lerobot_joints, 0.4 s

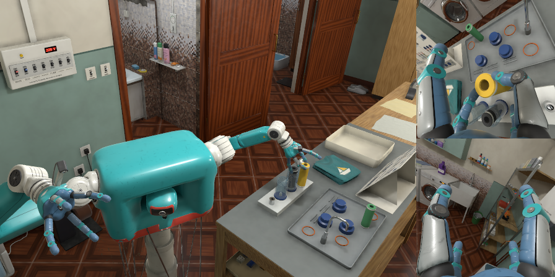R joints 45 82 15 130 -102 63 -32, 413 -291 1447, 90 44 -7, 39 -86 -33, 126, tips 0 -73 123, 72 0 123, 0 72 123, -72 0 123. L joints -50 30 80 130 -113 79 -82, 77 691 1085, 52 48 -71, 68 -73 0, 31, tips 0 22 123, 78 0 121, 0 -23 122, -76 0 122. Torso joints 514. Base. Camera 1012 -295 1996, -76 39 -52, 45 89 2
{"right_j1.pos": 45.5, "right_j2.pos": 82.0, "right_j3.pos": 15.1, "right_j4.pos": 129.7, "right_j5.pos": -102.1, "right_j6.pos": 63.2, "right_j7.pos": -31.9, "right_grip.pos": 100, "right_thumb_x.pos": 0.0, "right_thumb_y.pos": -72.6, "right_thumb_z.pos": 123.2, "right_index_x.pos": 72.4, "right_index_y.pos": 0.0, "right_index_z.pos": 123.3, "right_middle_x.pos": 0.0, "right_middle_y.pos": 72.4, "right_middle_z.pos": 123.3, "right_ring_x.pos": -72.4, "right_ring_y.pos": 0.0, "right_ring_z.pos": 123.3, "left_j1.pos": -49.9, "left_j2.pos": 29.6, "left_j3.pos": 80.2, "left_j4.pos": 129.5, "left_j5.pos": -112.7, "left_j6.pos": 79.4, "left_j7.pos": -82.3, "left_grip.pos": 25, "left_thumb_x.pos": 0.0, "left_thumb_y.pos": 21.7, "left_thumb_z.pos": 122.6, "left_index_x.pos": 77.8, "left_index_y.pos": 0.0, "left_index_z.pos": 120.7, "left_middle_x.pos": 0.0, "left_middle_y.pos": -22.8, "left_middle_z.pos": 122.3, "left_ring_x.pos": -75.6, "left_ring_y.pos": 0.0, "left_ring_z.pos": 121.6, "t1.pos": 514.3, "forward.pos": 0.0, "left.pos": 0.0, "turn_left.pos": 0.0}

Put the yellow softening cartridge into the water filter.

{"right_j1.pos": 45.6, "right_j2.pos": 82.0, "right_j3.pos": 15.0, "right_j4.pos": 129.6, "right_j5.pos": -102.1, "right_j6.pos": 63.1, "right_j7.pos": -31.9, "right_grip.pos": 100, "right_thumb_x.pos": 0.0, "right_thumb_y.pos": -72.5, "right_thumb_z.pos": 123.2, "right_index_x.pos": 72.3, "right_index_y.pos": 0.0, "right_index_z.pos": 123.3, "right_middle_x.pos": 0.0, "right_middle_y.pos": 72.3, "right_middle_z.pos": 123.3, "right_ring_x.pos": -72.3, "right_ring_y.pos": 0.0, "right_ring_z.pos": 123.3, "left_j1.pos": -49.6, "left_j2.pos": 18.9, "left_j3.pos": 96.2, "left_j4.pos": 130.0, "left_j5.pos": -96.3, "left_j6.pos": 88.7, "left_j7.pos": -100.7, "left_grip.pos": 13, "left_thumb_x.pos": 0.0, "left_thumb_y.pos": 5.1, "left_thumb_z.pos": 114.6, "left_index_x.pos": 75.9, "left_index_y.pos": 0.0, "left_index_z.pos": 121.3, "left_middle_x.pos": 0.0, "left_middle_y.pos": 0.0, "left_middle_z.pos": 111.1, "left_ring_x.pos": -75.4, "left_ring_y.pos": 0.0, "left_ring_z.pos": 121.7, "t1.pos": 514.0, "forward.pos": 0.0, "left.pos": 0.1, "turn_left.pos": 0.0}
